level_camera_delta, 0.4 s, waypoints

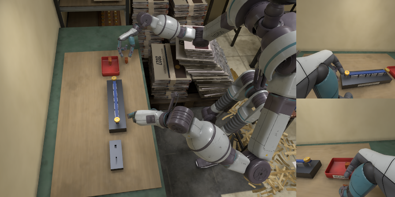R -80 1043 1138, 3 78 -62, -100 0 -4, 15, tips 21 33 154, 23 83 154, 9 55 93. L 28 924 606, -12 78 61, 98 -1 21, 38, tips 22 -18 143, 22 -98 145, 9 -54 93. Camera 1126, 5 80 60, 100 -6 0

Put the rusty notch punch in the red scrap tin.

R501534500500499500491t500508500i500496500m499499500 L500500500500500500501t500500500i500500500m500500500
